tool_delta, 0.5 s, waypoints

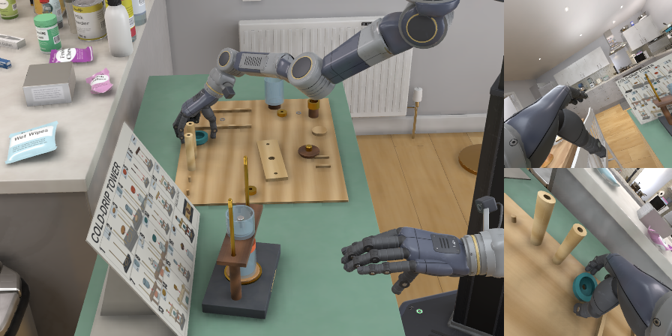R -186 986 1702, 0 100 0, -99 0 -16, 70, tips 15 5 124, 24 89 125, 6 89 125, -10 40 66, -22 39 59. L 166 724 818, -71 69 12, 70 71 9, 96, tips 15 12 123, 21 -106 124, 4 -106 125, -13 -107 122, -28 -104 102. Base. Camera 1013, -2 54 84, 100 3 0

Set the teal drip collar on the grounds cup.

R499501500500500500483t500509500i500491500m500491500r500500500l500500500 L500500500 B500500500
